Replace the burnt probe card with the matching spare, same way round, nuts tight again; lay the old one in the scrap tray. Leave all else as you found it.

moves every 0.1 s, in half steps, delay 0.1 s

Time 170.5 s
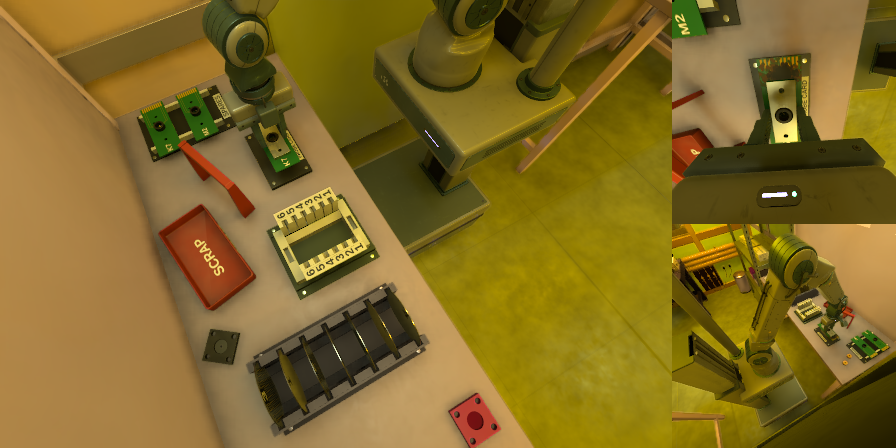C568 R465633351501600499587500549035e514511388

R498490592
R497498601
R499506602501500498500
R499516598
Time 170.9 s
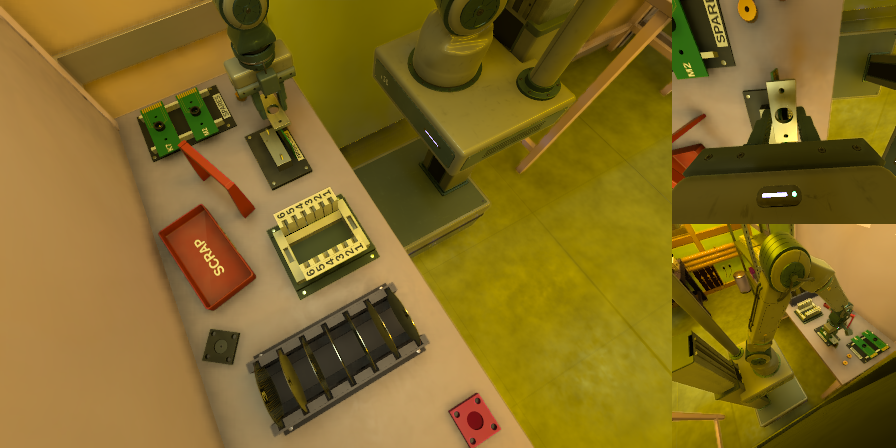C568 R464631368501600499587500549035e519508396

R499540577
R500562555
R498562529
R499546511
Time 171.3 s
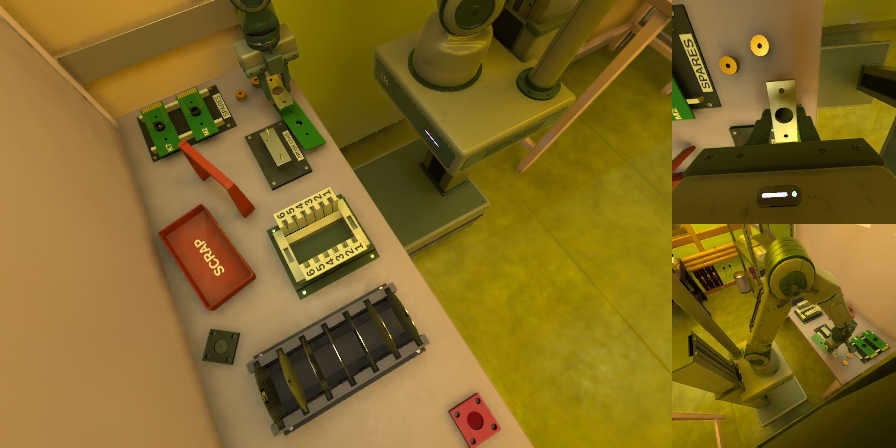C568 R464639385502600499587499549035e514510401

R502522501
hold
R500500500
hold
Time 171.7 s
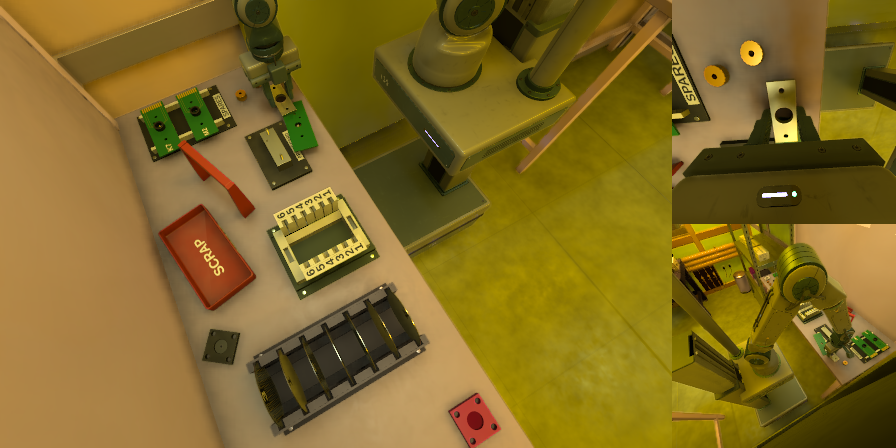C568 R464645386501600499587499549035e510512401

R498502499
R498510499
R498518499
R500516500502498501500
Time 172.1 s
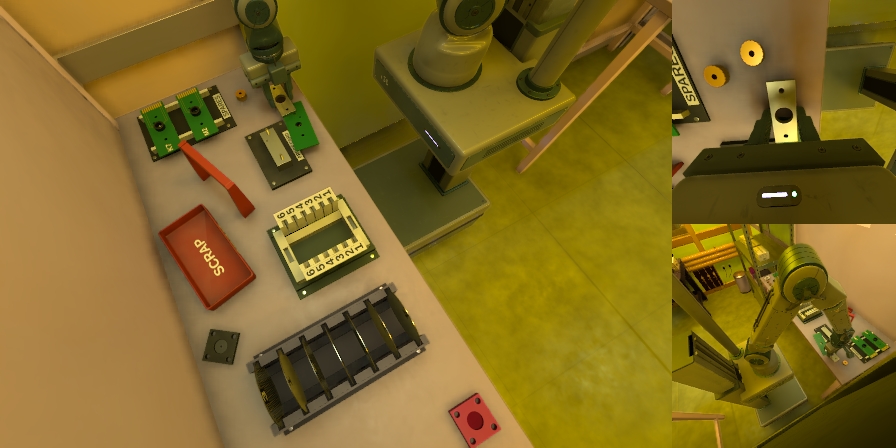C568 R464646386501600499587499549035e509513401

R500508500502498501515
hold
hold
R500504500500500500500
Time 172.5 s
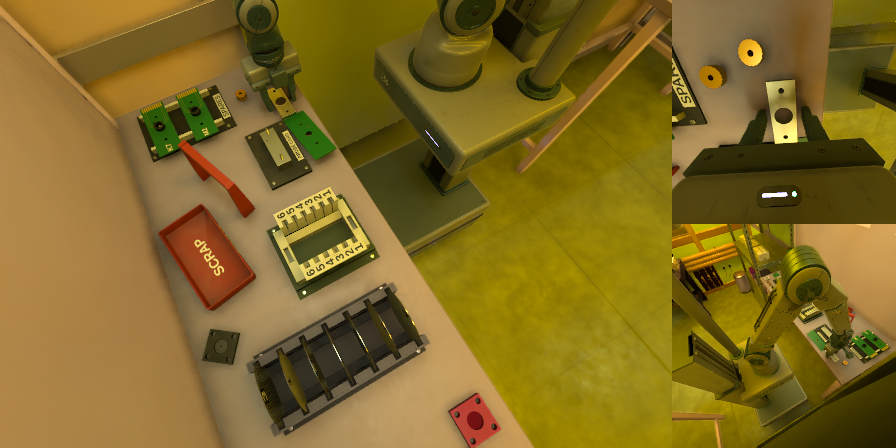C568 R463647386501600499587499549050e507513401

hold
hold
R500486500
R499464497500502500500
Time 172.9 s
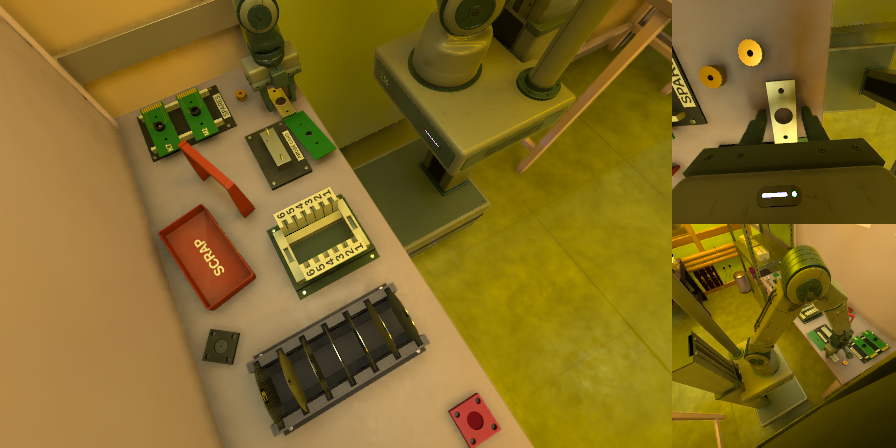C568 R463647386501600499587500549050e508513401

R501434489498514504500
R501420478497528505485
R500428462493548508500
R497448446490566510500
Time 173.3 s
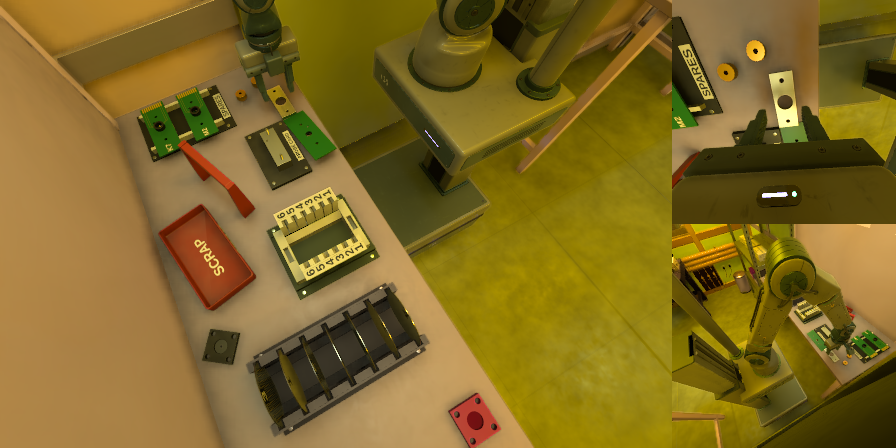C568 R464636384499600498592502540038e518508401

R499472438487576511500
R500488436485576510500
R498498437482576508500
R498500437480576507500
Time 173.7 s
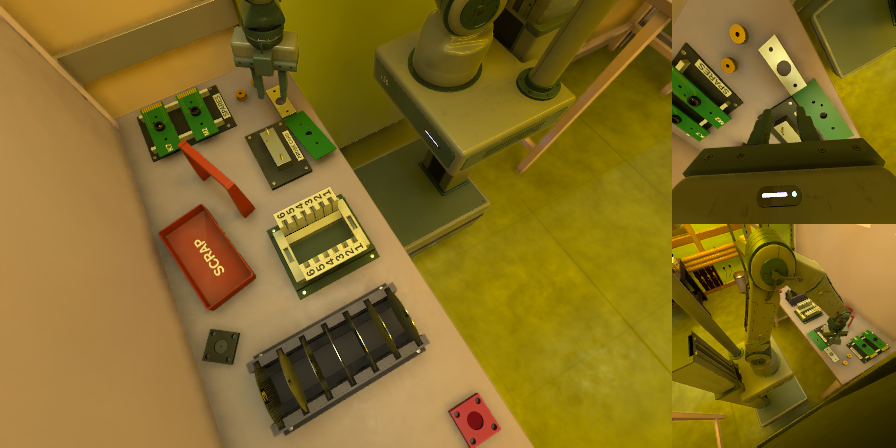C568 R463628372489599493599510490035e526505396

R499500438477576508500
R499498438476576507500
R498502440475572505500
R498506444476566503500
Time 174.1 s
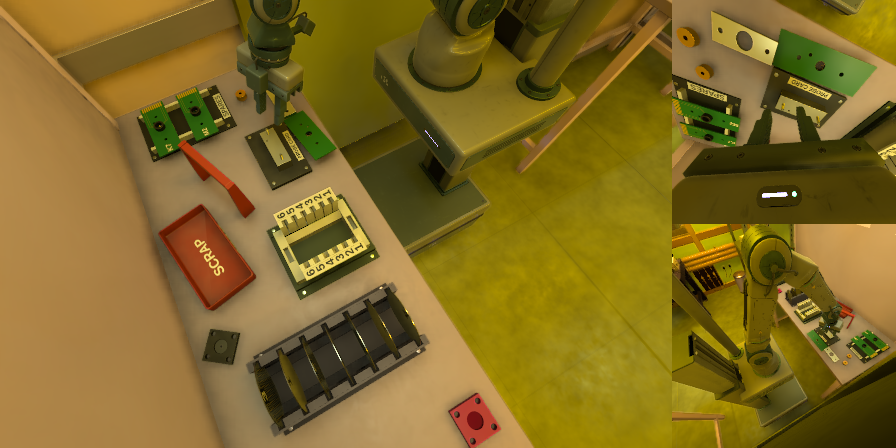C568 R463628359479597487578509438035e529505391

R500512459481548501500
R502514476488530501500
R500510491493514501500
R499504497
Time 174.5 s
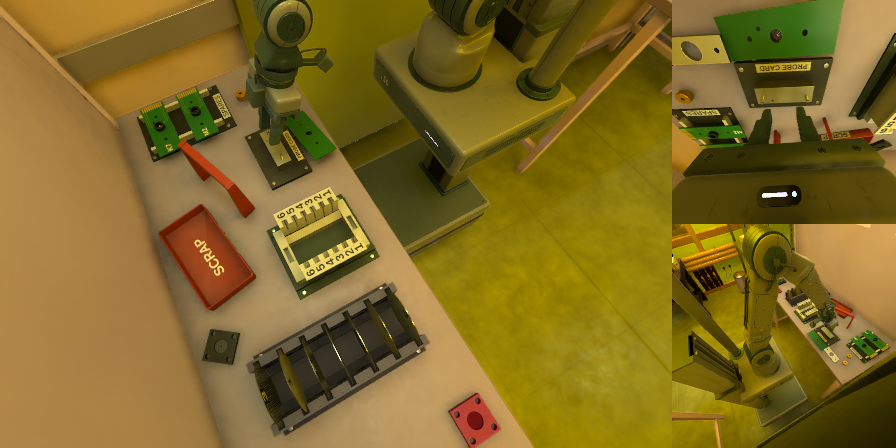C568 R463631350472595484550500414035e528506385

hold
hold
R506498501507486499500
R513496505512472499500
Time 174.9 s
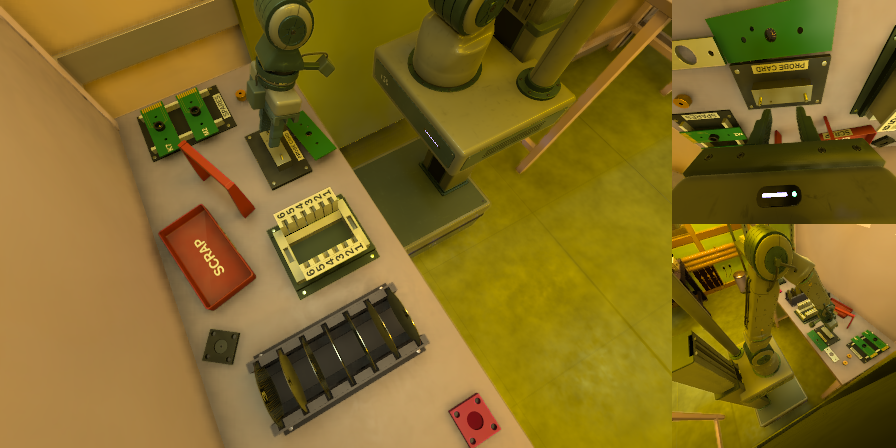C568 R463631350472594483549499413035e528506386

R521496507516456500500
R527498510522444498529
R528498511522436496500
R531500510522434496500
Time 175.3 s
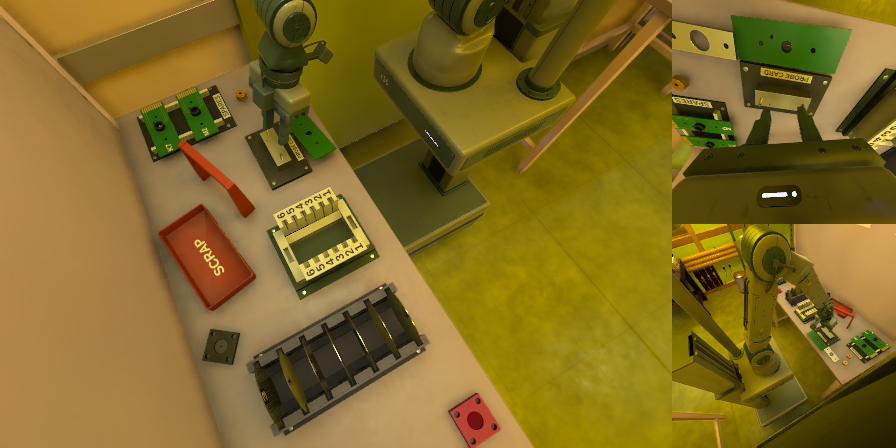C568 R467630351477596486572507431053e529505387

R530502512521432495500
R531502510519432494500
R530502512518432492500
R530502512516432491500
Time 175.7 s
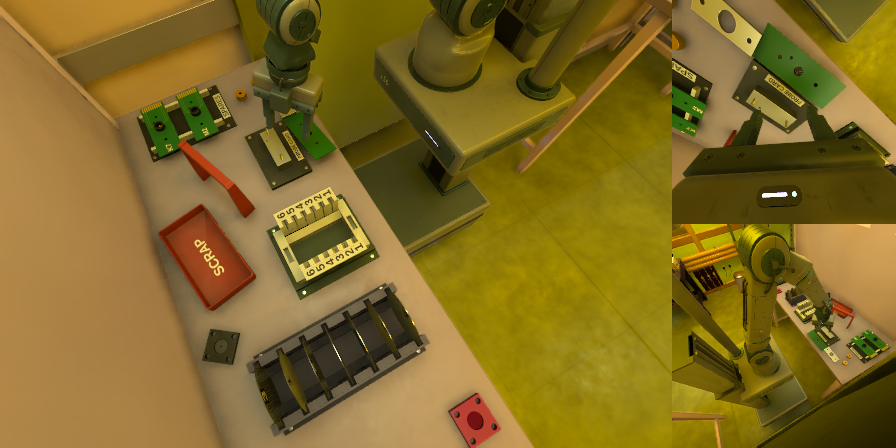C568 R473631353485599491596512475064e530504390

R531506510514432492500
R531510510512432491500
R530516512510432490500
R527522510508438489500
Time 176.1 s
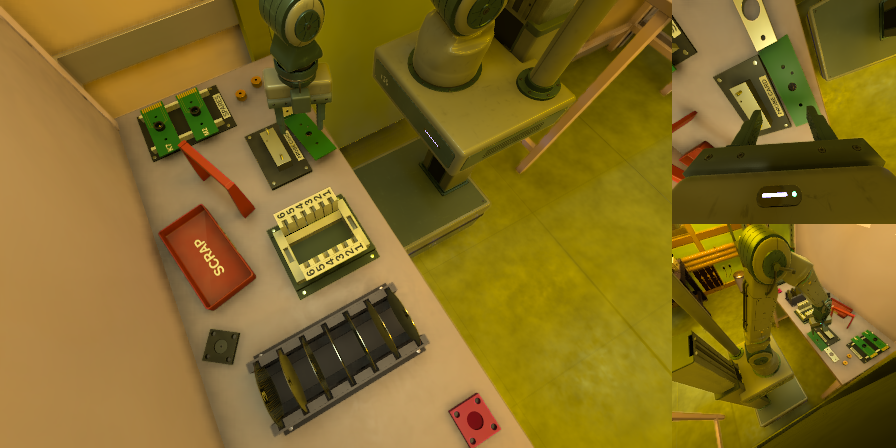C568 R480632356495600496597506525064e529505391

R519530506507458492500
R510532503504478497500
R504520500501492498500
R500506500
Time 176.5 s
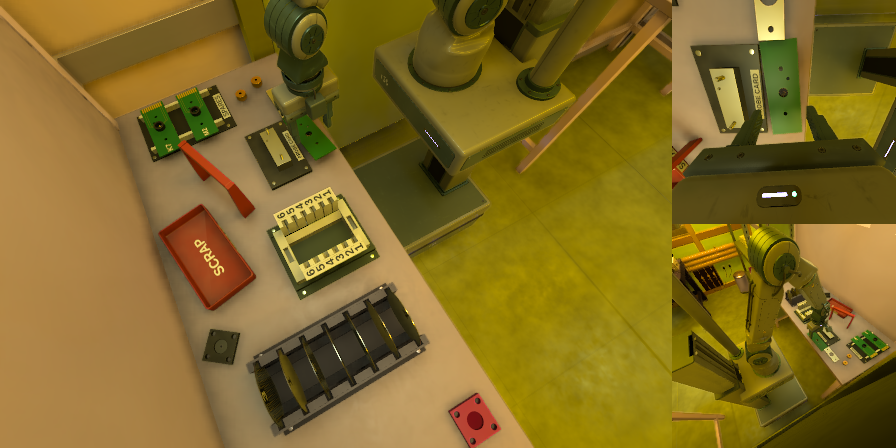C568 R484637357501600500584500555064e524506390

hold
hold
R500514500499500502500
R503526499
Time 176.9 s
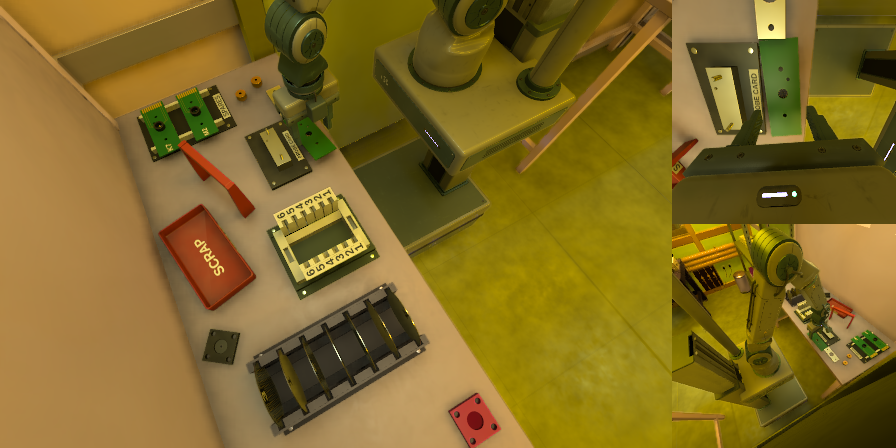C568 R484638357501600500583499556064e523507390

R503532499
R500528500
R500518500
R500508500
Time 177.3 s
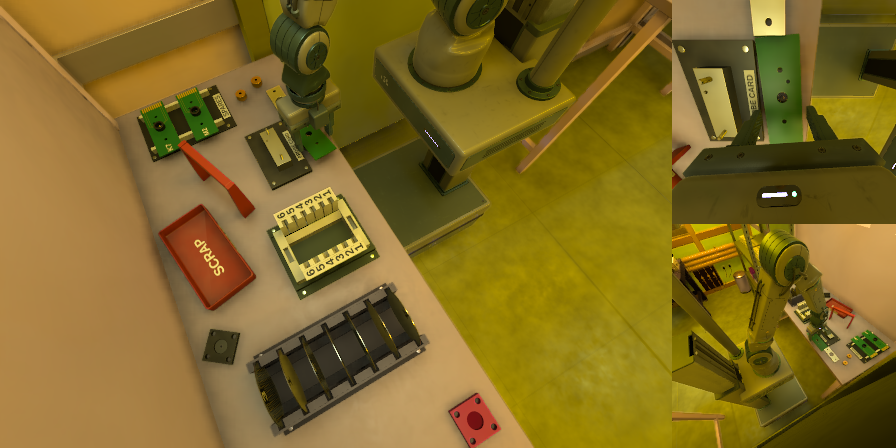C568 R485644357500600500583500556064e518509388

hold
hold
R500500500500500500460
R500500500500500500460
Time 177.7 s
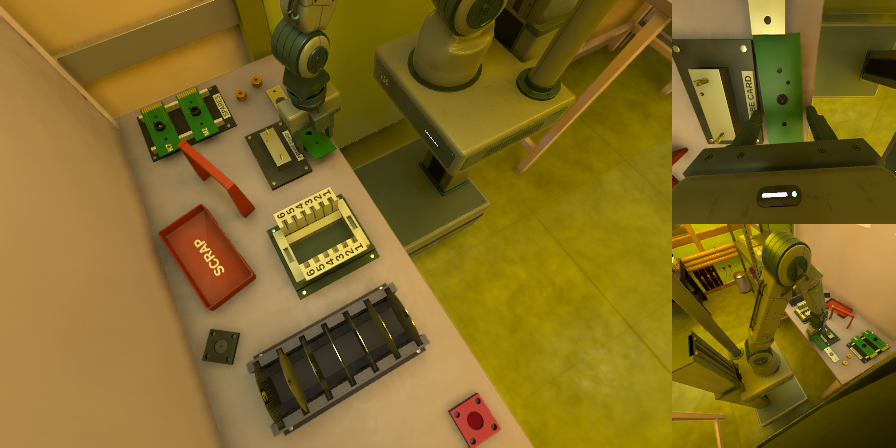C568 R485645357500600500583500556064e517510387

R500500500500500500460
R500500500500500500490
R500500500500500500490
R500500500500500500490
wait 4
R503500495
R508494489
R508472489
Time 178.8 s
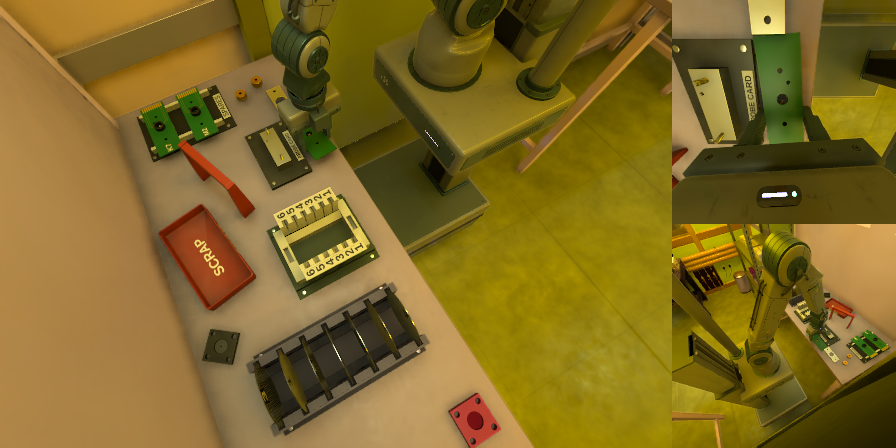C568 R485645357500600500583500555052e517510387

R507446492
R504420493
R500404491
R494398481
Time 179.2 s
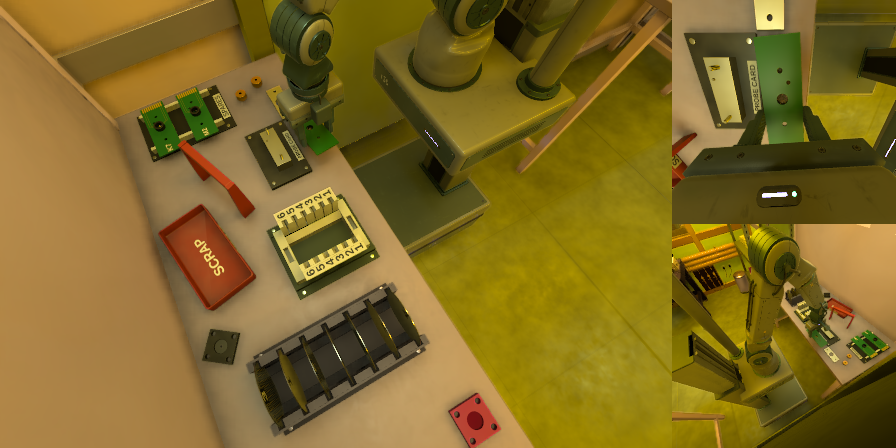C568 R486635355500600499583500556052e526505390

R485402469502500501500
R469418449503498504500
R455438432503498504500
R443462421502496505500
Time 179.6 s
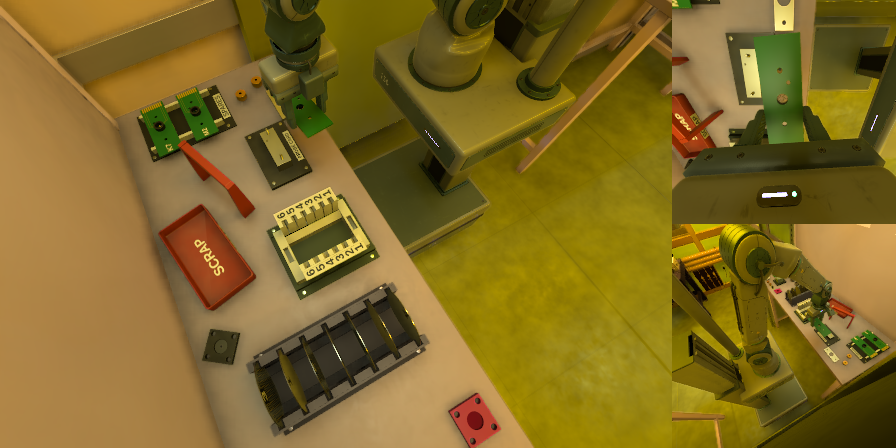C568 R483615348499600500583501556052e537502393

R436480417503496506500
R435492415503496506500
R435498415502496508500
R435500415501496507500
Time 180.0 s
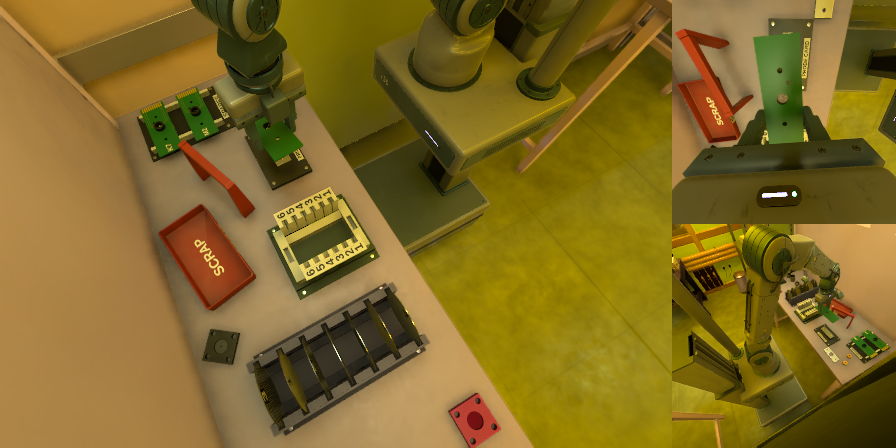C568 R471609331496600503581502558052e525506386

R433500414501496507500
R433500414503496506500
R435500415503496506500
R435498415502496508500
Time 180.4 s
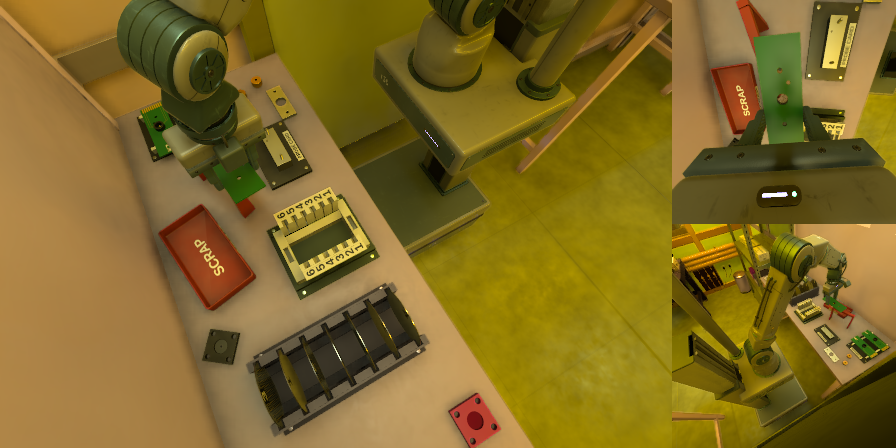C568 R457609313491600504579504561052e512516374

R435500415502496508500
R437512418503496506500
R444528427502496505500
R460552449502498505500
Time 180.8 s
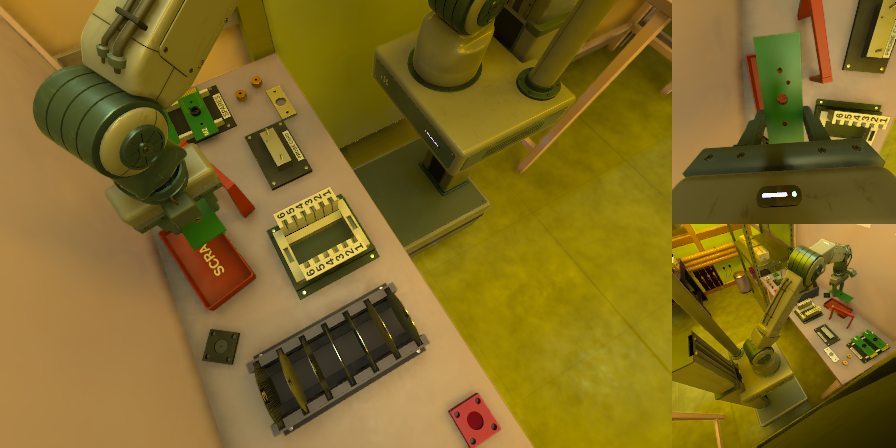C568 R444610295487599507577506563052e502530360

R479572472
R492586489
R497584496
R500570500
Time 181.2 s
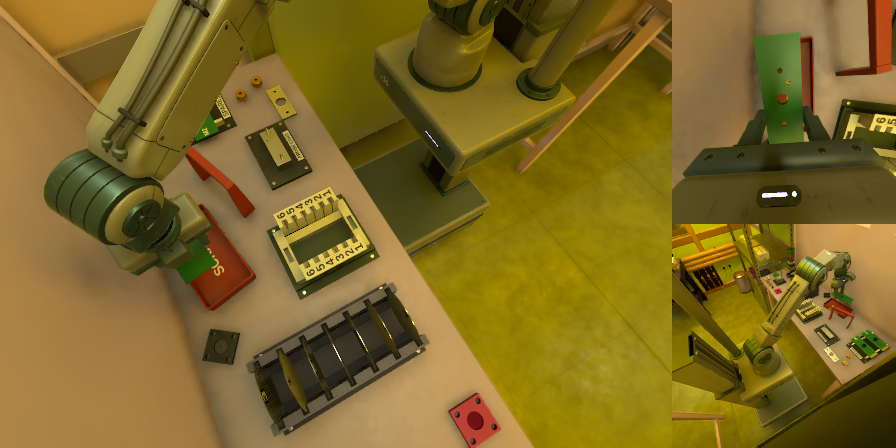C568 R438624287485599507577507564052e497541352

R500548500
R500524500
R500508500
hold
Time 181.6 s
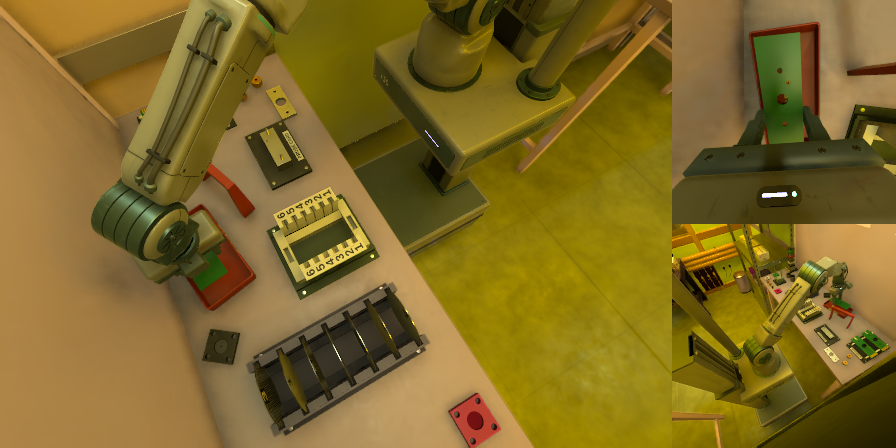C568 R438635287485599507577507564052e495545350

R500500500500498500500
hold
hold
R505510503
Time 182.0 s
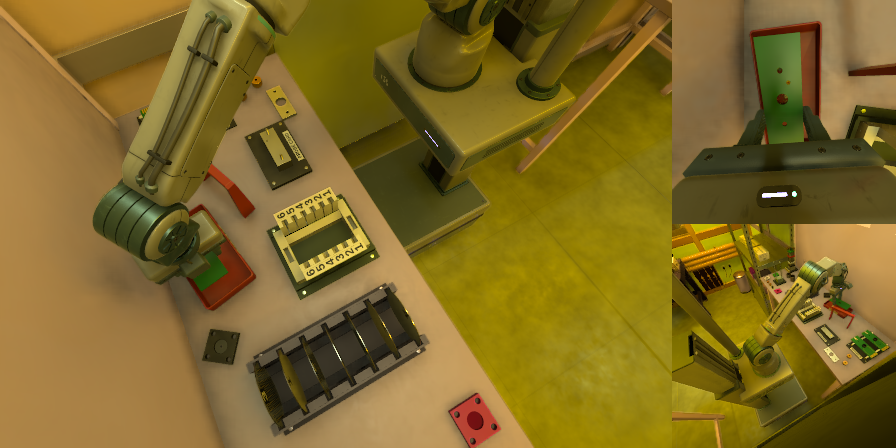C568 R438636287485599507576507565052e495545350

R509522505
R509532505501500498500
R505534503
R502532501
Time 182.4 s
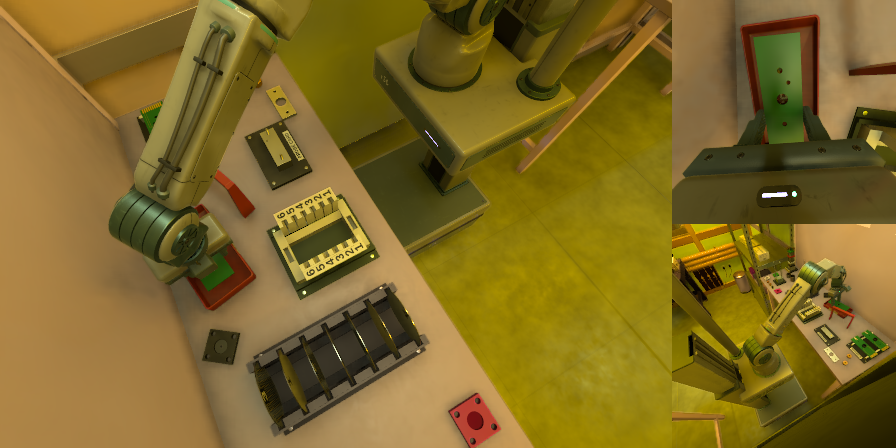C568 R439641288485599507576506565052e495546350

R502528501
R502518501
R500510500500500500510
hold
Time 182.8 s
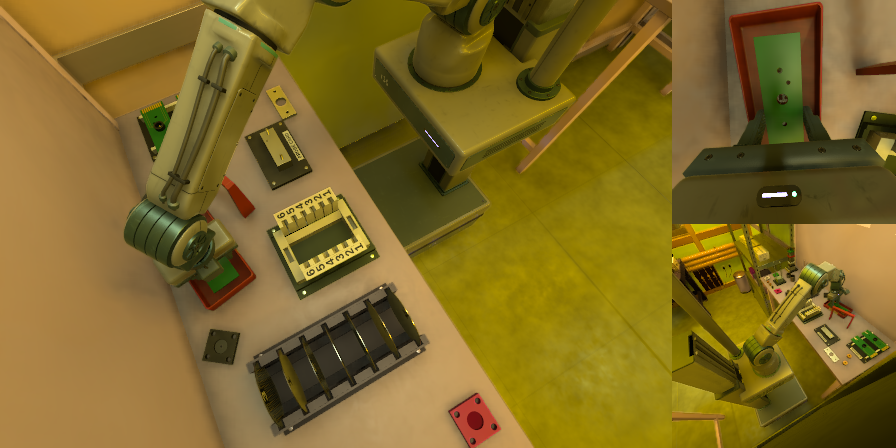C568 R440646288485599507576506564052e494548349

hold
hold
hold
hold
R500482500
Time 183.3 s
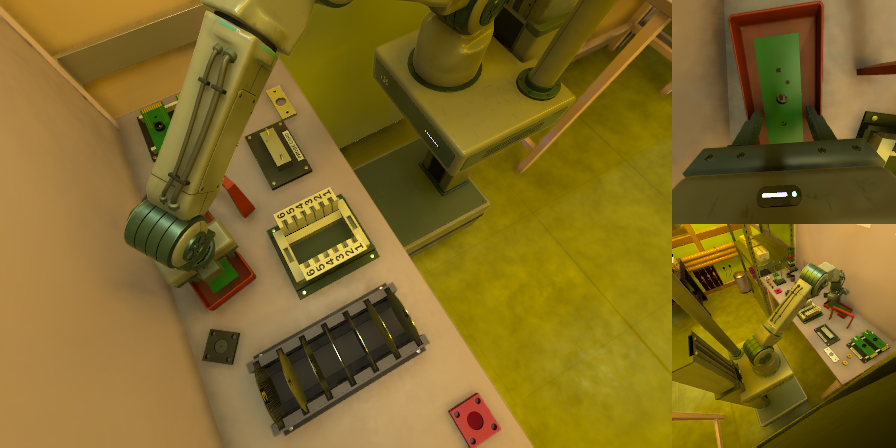C568 R440646288485599508576506564062e494548349

R500462500
R502444501
R501434503500502500500
R496416507497506501500
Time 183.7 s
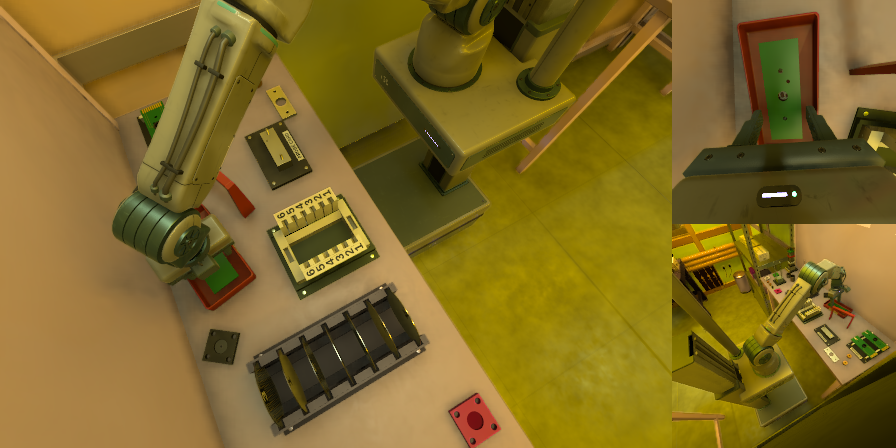C568 R440639288485599507576506565062e495545350

R491400516496510503500
R484398534494518503500
R476412553491530504476
R463446576485544506500
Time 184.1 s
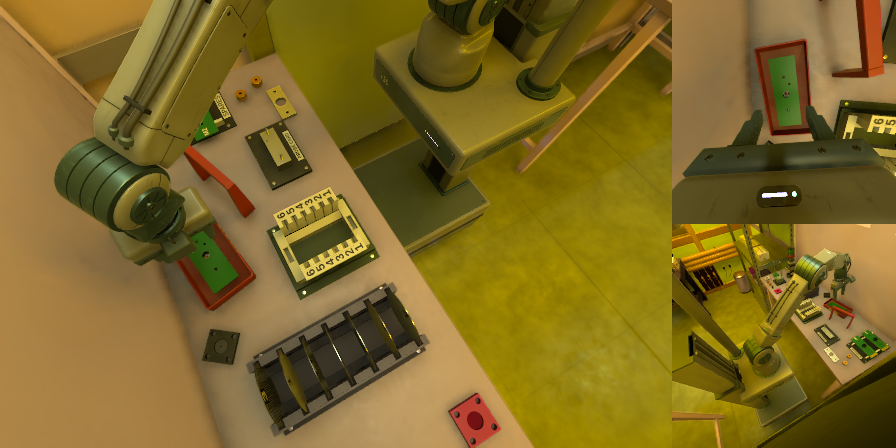C568 R438620291484599506581509559062e499536355

R455476592480554507500
R452494601477558508500
R449498602476560507500
R451500599477560505500
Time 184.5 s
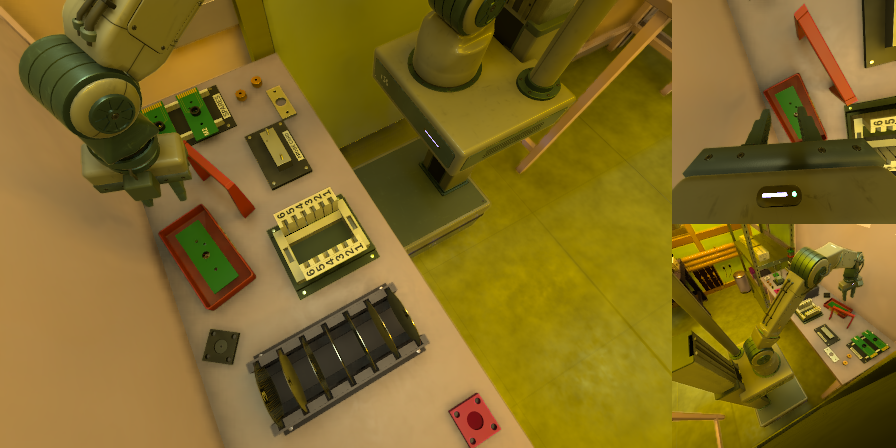C568 R429612309480598500595519524038e501526368

R448502599475558505500
R447500598475558505500
R447500598474558502500
R445498597472558501500
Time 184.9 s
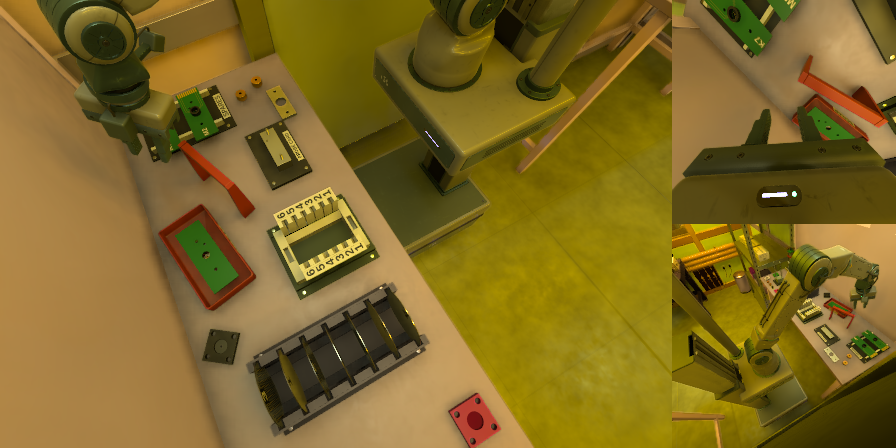C568 R418612330475597492595523478038e502521378

R443500597472558501500
R443500597473558499500
R445506593471556498500
R451528582474548497500
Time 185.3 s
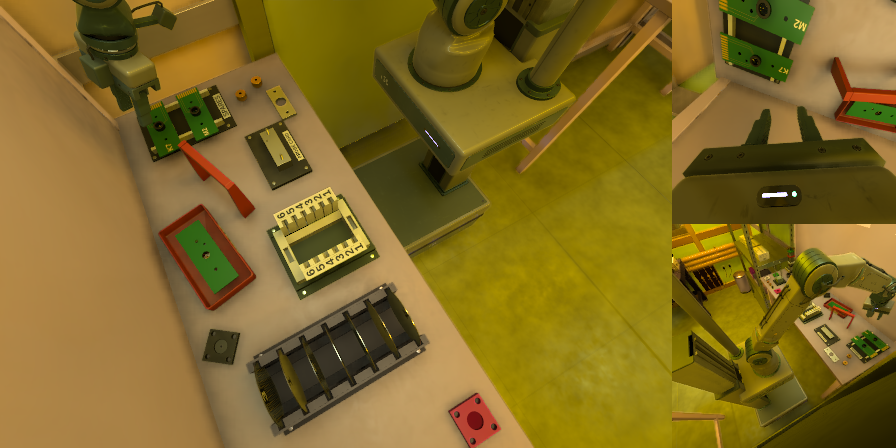C568 R406612350470594485576514437038e499521388

R458552568479540497500
R472576544485526499500
R484586525491514500500
R494576511496506500500
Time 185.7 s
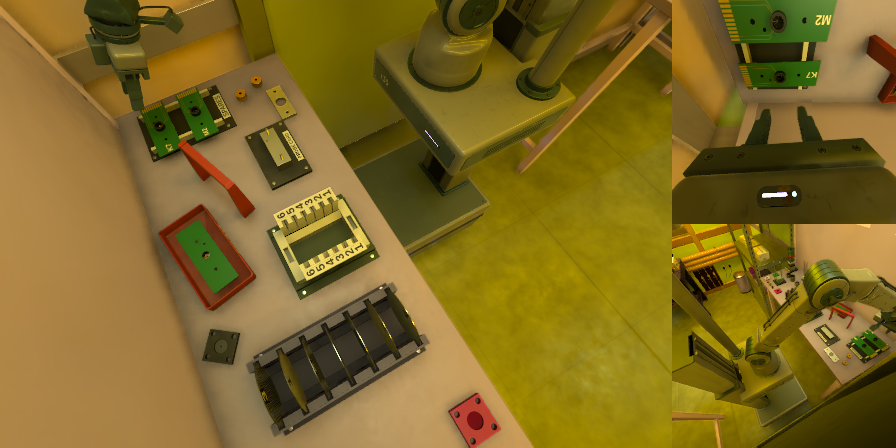C568 R397622364467592479554501416038e492525395

R498554504
R500528500
hold
hold
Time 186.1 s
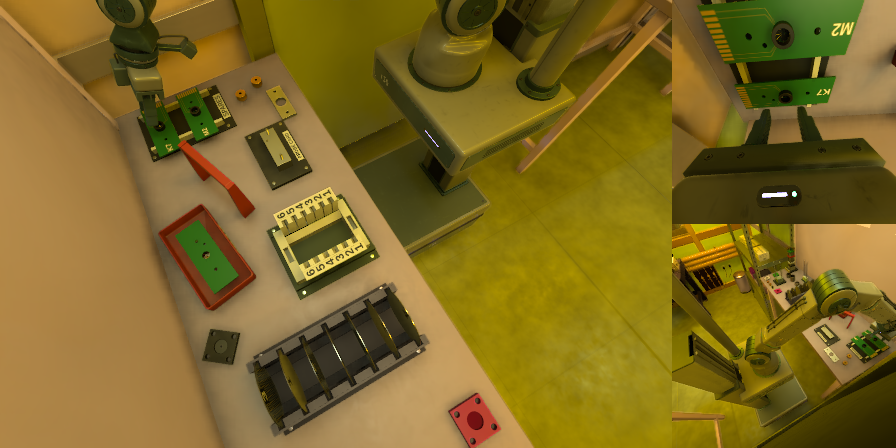C568 R396634366466592478551499414038e487530396

hold
hold
R502512496
R504526493503502499500
R503534495
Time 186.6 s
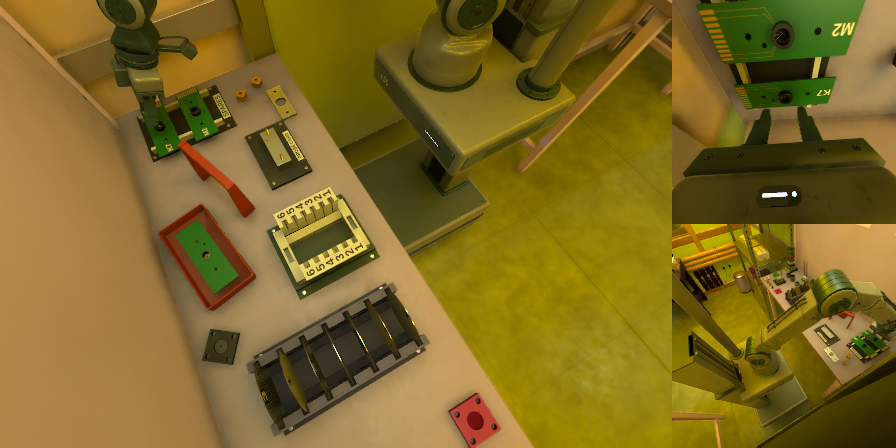C568 R396635366466592478552499414038e487531396

R502532496
R502520501
R500510500
hold
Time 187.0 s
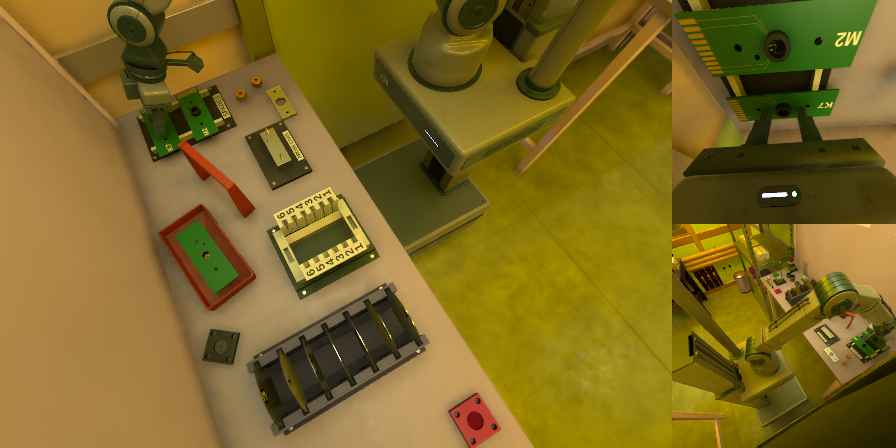C568 R397641365467592480551500414038e485533394

hold
R500500500500500500462
hold
hold
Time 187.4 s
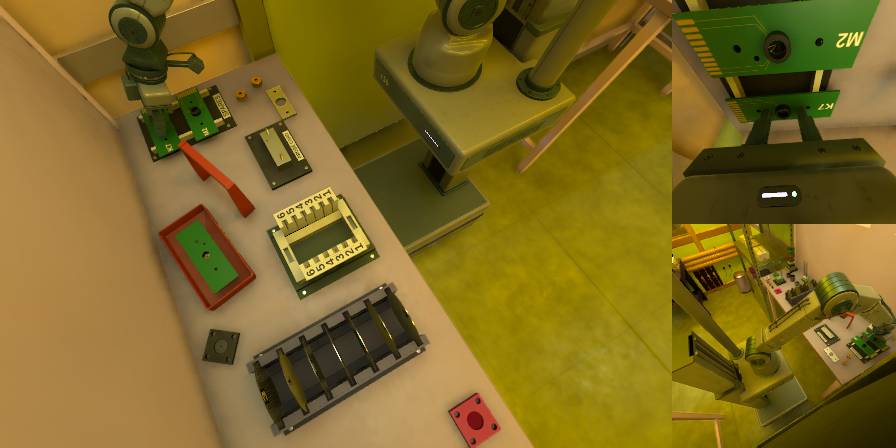C568 R396642365466592480551500414029e485533394

hold
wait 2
R500482500
R504464502
R517442502
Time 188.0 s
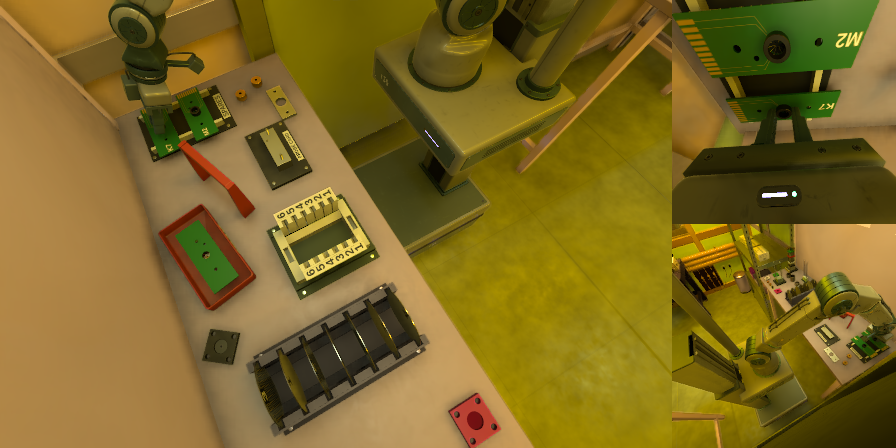C568 R396641365467592480551500414022e485533394

R538434502
R566446504
R588470505
R600488504500502500500
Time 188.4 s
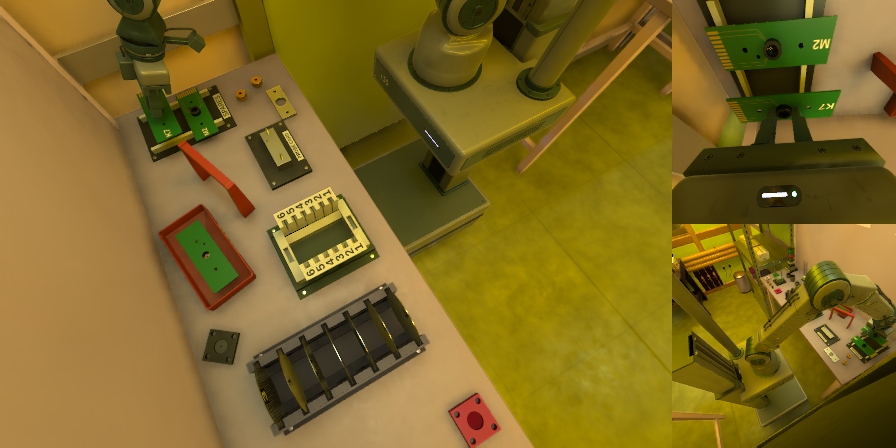C568 R404629366466592480551500414022e494523395

R603496499
R604500493
R602502485
R599502477
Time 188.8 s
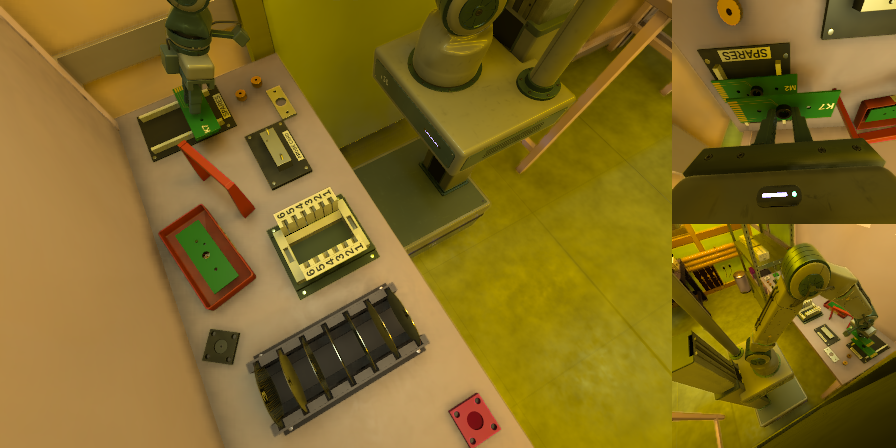C568 R425627366465592480550500413022e508513396

R597500468
R595500458499502497500
R592502452
R586506451
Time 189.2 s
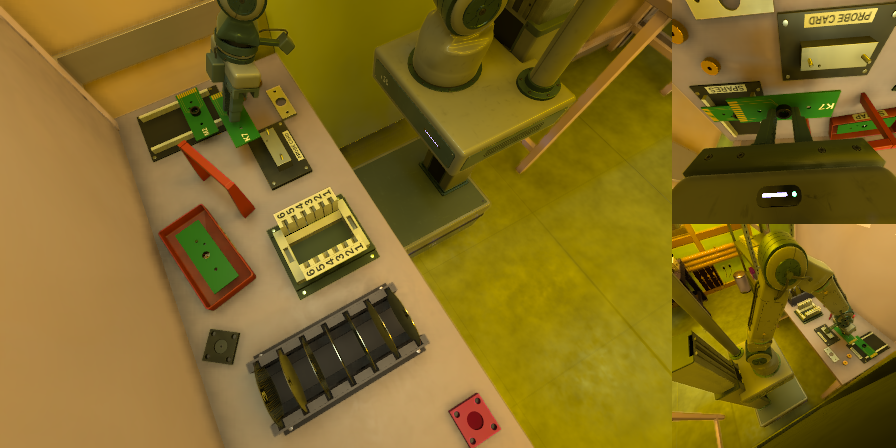C568 R446627360466592481549500413022e521507393

R577512455500500500500
R553520470
R527526483
R510518494
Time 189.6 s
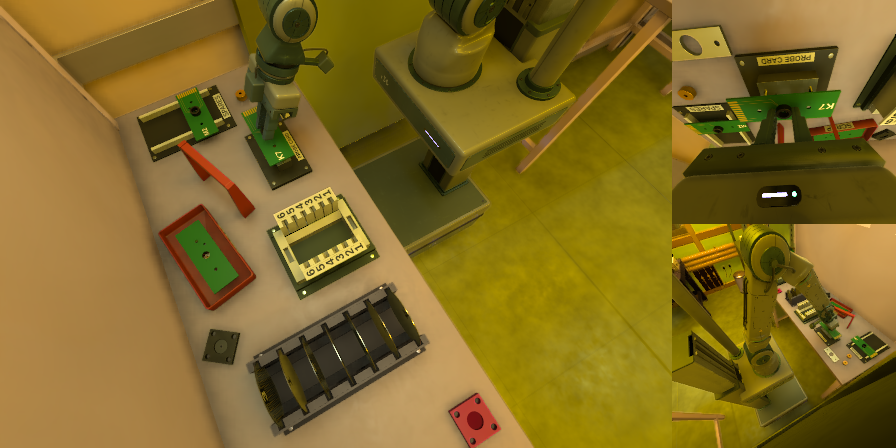C568 R462629351466592481549500413022e529505387

hold
R500500500
hold
hold
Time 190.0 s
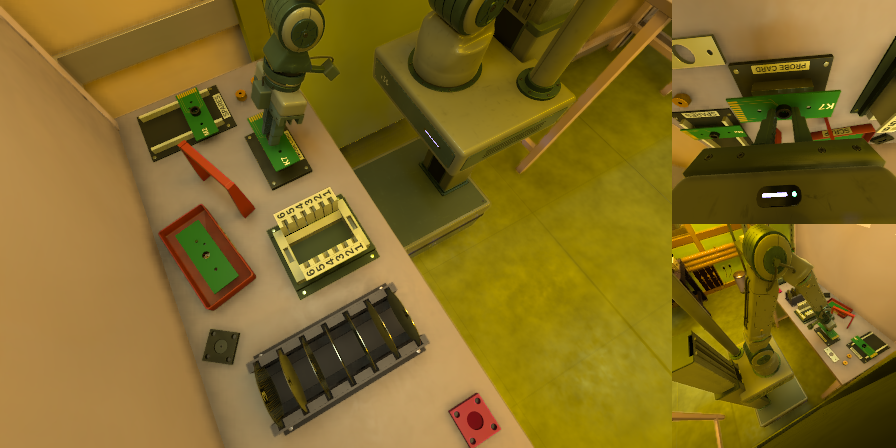C568 R463632350466592481549500413022e528506386

R500504500
R499508502502502501500
R499512502
R500510500
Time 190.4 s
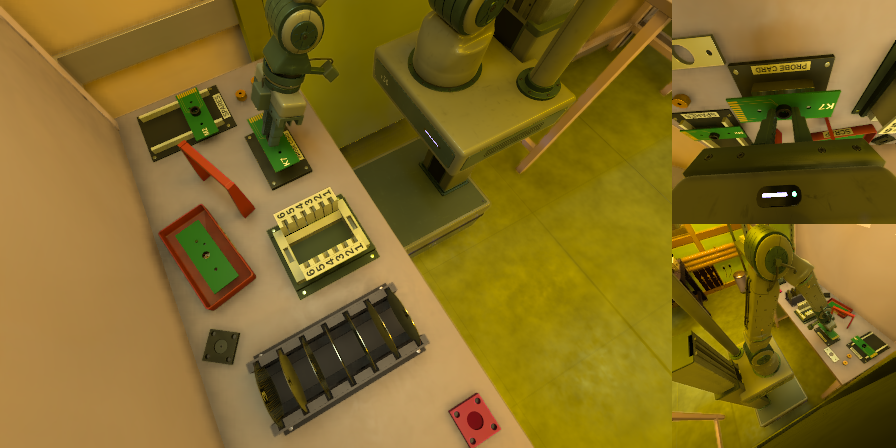C568 R463633350466592482548501412022e528506385

R500506500
hold
R500500500
hold
